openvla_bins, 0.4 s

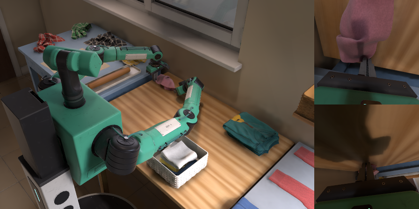R 117 -82 1864, -45 12 88, -81 36 -47, 3. L -16 -166 1975, -3 69 73, -73 48 -48, 3. Base. Camera 1114, 0 -78 -62

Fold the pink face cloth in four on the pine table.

129 123 120 122 130 122 0 129 122 120 126 128 128 0 128 128 128
